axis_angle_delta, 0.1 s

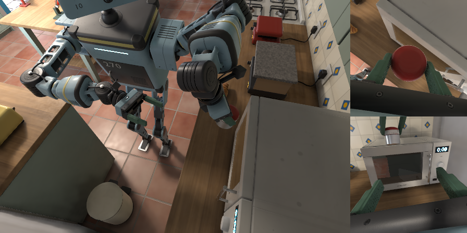R 387 287 286, 18 98 -4, 97 -17 19, 98. L 370 544 358, -26 45 -85, 90 43 -5, 61. Camera 733 506 831, -53 -20 -82, -29 96 -4

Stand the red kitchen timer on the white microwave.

right position: -0.1 -0.6 0.0; rotation: -0.24 0.02 0.97 0.1
left position: -1.2 6.3 1.3; rotation: 0.49 -0.02 -0.87 13.2; gripper: 5.1
